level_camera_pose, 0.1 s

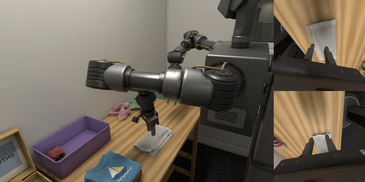R 200 506 1047, -12 98 -18, 83 0 -55, 39. L 53 552 802, 12 98 15, -44 -8 89, 33. Base. Camera 662, -2 37 93, 100 4 0
R550626512488598482583500445039 L513638450512598515456492589033 B500500500

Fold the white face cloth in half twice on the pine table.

L511641446513597519443492582030
